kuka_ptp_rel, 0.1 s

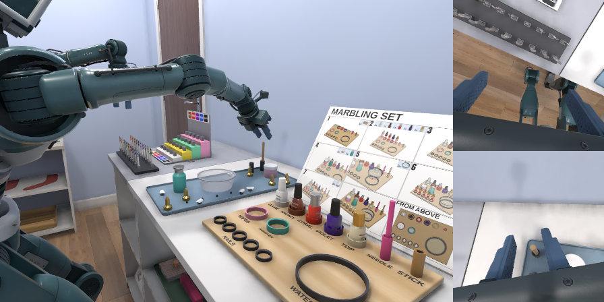R joints 98 19 -116 49 -90 39 32, 762 -188 145, 67 7 -74, 9 -100 -1, 36. L joints 123 53 -101 112 -66 98 -122, 393 223 263, 0 0 -100, 0 -100 0, 110. Torso joints 342. Base. Camera -37 -863 335, 65 72 -23, 74 -67 -1

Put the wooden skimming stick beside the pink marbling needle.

R: PTP_REL {A1 -0.53, A2 -0.05, A3 -0.24, A4 0.07, A5 -0.45, A6 -0.58, A7 0.52}
